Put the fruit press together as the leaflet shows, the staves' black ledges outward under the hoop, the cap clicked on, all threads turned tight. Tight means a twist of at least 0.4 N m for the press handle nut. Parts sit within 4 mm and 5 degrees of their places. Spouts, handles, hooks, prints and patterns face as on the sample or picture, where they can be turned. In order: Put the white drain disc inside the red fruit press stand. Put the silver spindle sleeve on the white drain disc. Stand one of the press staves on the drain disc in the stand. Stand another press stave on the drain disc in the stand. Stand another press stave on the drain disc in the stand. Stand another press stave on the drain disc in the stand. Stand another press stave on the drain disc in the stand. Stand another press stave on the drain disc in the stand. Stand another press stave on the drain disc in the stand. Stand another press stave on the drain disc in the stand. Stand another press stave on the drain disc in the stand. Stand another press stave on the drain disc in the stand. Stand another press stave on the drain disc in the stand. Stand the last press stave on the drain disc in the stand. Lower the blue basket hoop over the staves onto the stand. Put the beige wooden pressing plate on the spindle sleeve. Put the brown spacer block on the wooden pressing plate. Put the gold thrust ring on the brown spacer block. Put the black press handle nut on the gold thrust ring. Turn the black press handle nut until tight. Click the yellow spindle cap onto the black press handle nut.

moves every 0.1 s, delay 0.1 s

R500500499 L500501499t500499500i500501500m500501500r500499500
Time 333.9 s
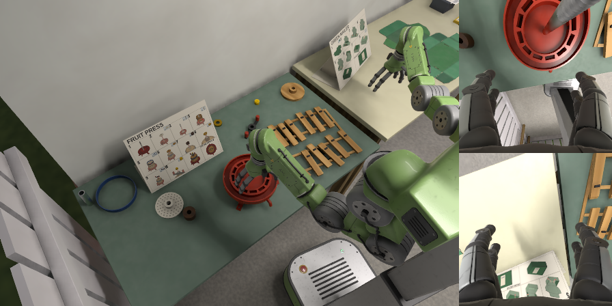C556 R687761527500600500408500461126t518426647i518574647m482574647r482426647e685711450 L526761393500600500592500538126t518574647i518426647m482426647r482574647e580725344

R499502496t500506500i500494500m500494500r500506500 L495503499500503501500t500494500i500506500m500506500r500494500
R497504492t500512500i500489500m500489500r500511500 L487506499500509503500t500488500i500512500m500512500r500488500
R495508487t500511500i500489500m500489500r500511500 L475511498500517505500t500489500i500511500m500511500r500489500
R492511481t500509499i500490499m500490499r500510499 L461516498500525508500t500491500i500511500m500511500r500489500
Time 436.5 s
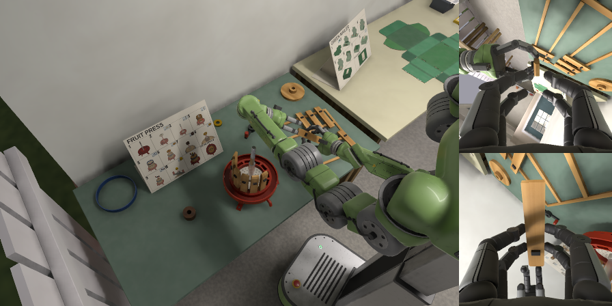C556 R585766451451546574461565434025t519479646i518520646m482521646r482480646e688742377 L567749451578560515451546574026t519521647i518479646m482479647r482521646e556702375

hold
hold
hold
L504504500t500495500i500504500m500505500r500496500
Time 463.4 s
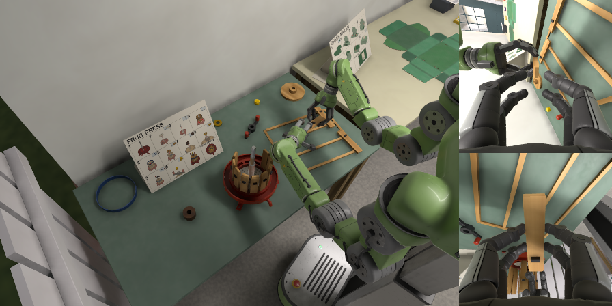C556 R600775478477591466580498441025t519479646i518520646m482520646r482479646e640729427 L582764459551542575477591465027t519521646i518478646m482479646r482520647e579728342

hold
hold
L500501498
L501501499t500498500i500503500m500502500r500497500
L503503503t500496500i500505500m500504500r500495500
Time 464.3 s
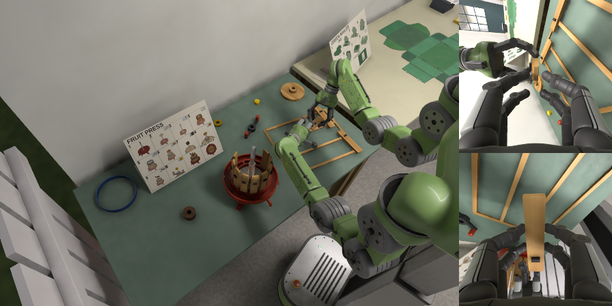C556 R600774478476591465583500444025t519479646i518520646m482520646r482479646e640729427 L585767464551542575477591465016t519516646i518484647m482484646r482514647e579728346

L505505506500500500500t500496500i500505500m500504500r500494500
L503502503t500496500i500502500m500504500r500494500
Lt500501500i500500499m500504500r500494499
Lt500501500m500504500
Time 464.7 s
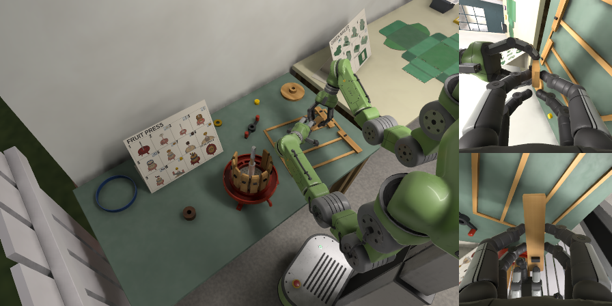C556 R600774478476591465583500444025t519479646i518520646m482520646r482479646e640729427 L587768467551542575478591464010t519513647i518487647m482489646r482506647e579728348

Lm500504500r500498500
Lm500505500
Li500499500m500505500
Lt500495498i500505498m500506497r500493496
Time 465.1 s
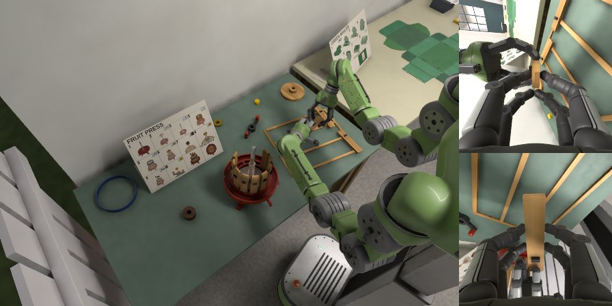C556 R600774478476591465583500444025t519479646i518520646m482520646r482479646e640729427 L587768467551542575477591464012t519514647i518486646m482492647r482506647e579728348

Ri500481493m500481493r500520492 Lt500488495i500516494m500515492r500483491
Lt500482492i500524489m500523486r500474485
Lt500483492i500524488m500525486r500474485
Rt500511496i500485495m500485495r500515494 Lm500524486
R499501498t500504499i500495499m500495499r500505499 L499500498r500475485
Rt500499500i500501500m500501500r500499500
Rt500499500i500501500m500501500r500499500
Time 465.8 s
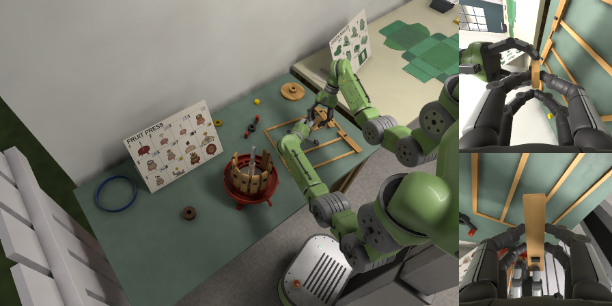C556 R600774477476591465583500444028t519478647i518522647m482522647r482478646e640729427 L587768467551542575477591464006t519511646i518489645m482493646r482503646e579728348

Rt500498500i500501500m500501500r500498500
Rt500498500i500502500m500502500r500498500
R500499500t500497500i500503500m500503500r500497500 L499501497
R502492502t500498500r500498500 L496502493499500500500
R506487505500502499500m500502500 L490503488497500501500
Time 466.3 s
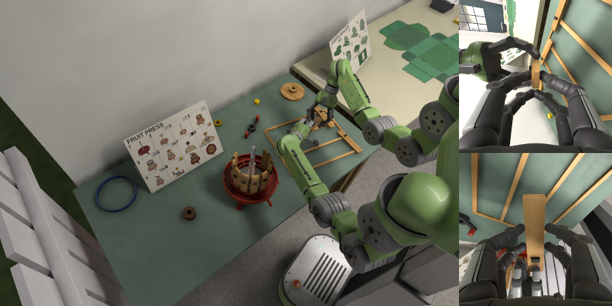C556 R600774478476590465583499444033t519475647i518524647m482524647r482475646e640727428 L586768466551542575477591464006t519511646i518489645m482493646r482503646e579728347

R518491504500514493500i500501500 L478499483492500504500
R531500501499528486500m500501500 L467493481485499508500
R538513497499539482500i500501500e514491480 L459487481479498511500e494488503
R542523494500545481500t500499500 L453484482475497513500
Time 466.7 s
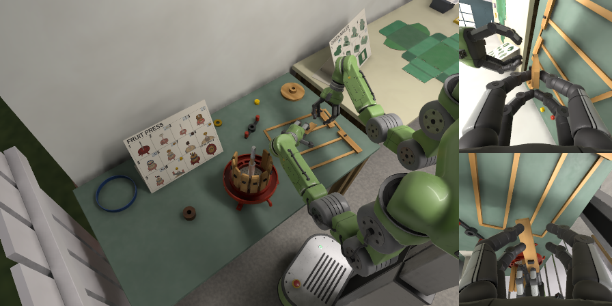C556 R612773479481594471555486418035t519474647i518526647m482526647r482474646e645724423 L573766458545562565469579447006t519511646i518489645m482493646r482503646e576725347

R542527493501548482500 L450484482473497514500
R542528493502550482500 L450485482473496515500
R543528493503551484500 L450484482473496515500
R543527493504550486500e510518473 L452484482474496515500
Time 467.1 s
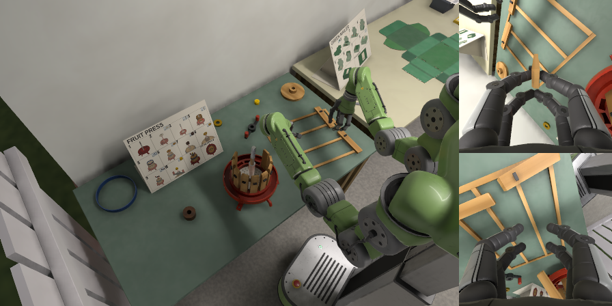C556 R629783477488598484491482402037t519474647i518526647m482526647r482474646e650734410 L553761451528587541460550423006t519511646i518489645m482493646r482503646e569711358

R541526492505549488500 L455485482475495515500e485457531
R539526492506546490500e504510486 L459487483478496515500e487466529
R533525494505539493500e503503489 L466490484482497512500e489479523
R525523495505531495500e501499492 L473496486487497509500e492489516
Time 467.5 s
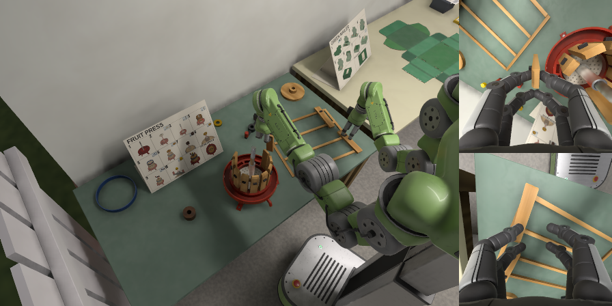C556 R646794475497600495427494432037t519473647i518526647m482526647r482474646e653739400 L534756444507599511458512410006t519511646i518489645m482493646r482503646e563699369

R514521496504518497500e501499493 L483503488492498506500e495498508
R505516497503507499500e500499495 L492505490e498504501
R501509498 L497504493499500501500e499503499
hold
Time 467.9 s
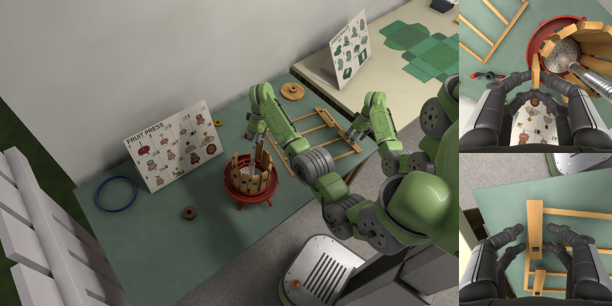C556 R652802474500600500413500450037t519473647i518526647m482526647r482474646e653740396 L527756439500600501460501408006t519511646i518489645m482493646r482503646e562701370

hold
hold
R500506499 L499503497
R500511499 L497505494499501501500
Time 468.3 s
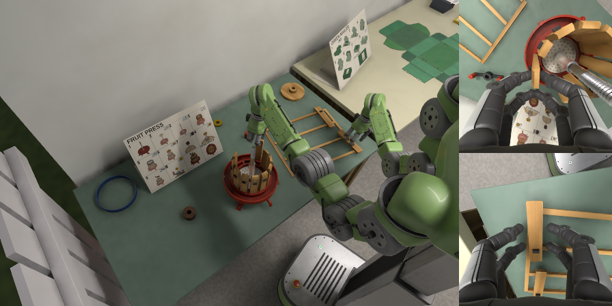C556 R652803474500600500413500450037t519473647i518526647m482526647r482474646e654740396 L527757439499600500460500408006t519511646i518489645m482493646r482503646e562701369

R500515499 L498507495
R501516499 L500507497500500500500
R500514499 L500508498
R500511499 L500508499
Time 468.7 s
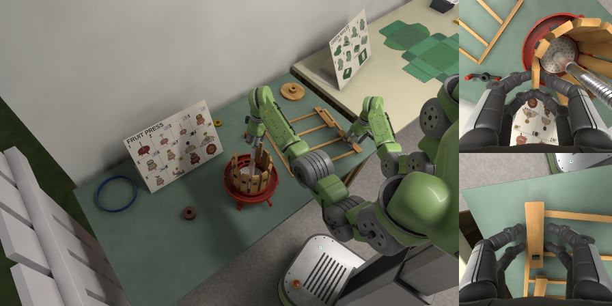C556 R652809474500600500413500450037t519473647i518526647m482526647r482474646e654741397 L526760438499600500459499409006t519511646i518489645m482493646r482503646e562702369

R500507498 L500508499
L500508499
hold
hold
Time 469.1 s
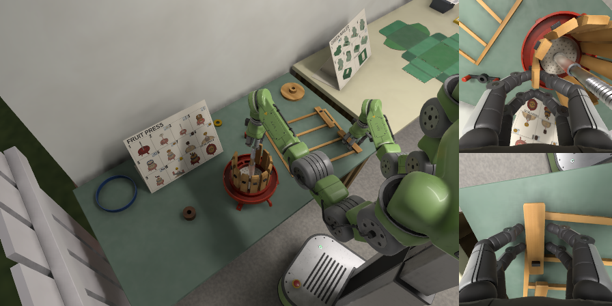C556 R652811474500600500413500450037t519473647i518526647m482526647r482474646e654742396 L526763438499600500459499409006t519511646i518489645m482493646r482503646e562704369

hold
L501501498
hold
Rt500503500i500497500m500497500r500503500 Lt500487494i500518491m500519490r500481489
